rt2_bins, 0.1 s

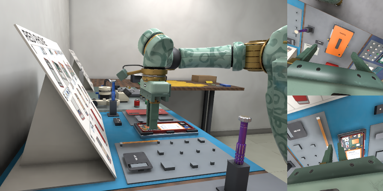R 562 -212 47, -1 0 -100, -15 -99 0, 17. L 535 224 234, 0 0 -100, 0 100 0, 110. Base. Camera 807 268 221, -40 -90 -18, -91 40 5

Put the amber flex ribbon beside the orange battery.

0 138 133 124 128 128 128 216 128 128 128 128 128 128 0 128 128 128
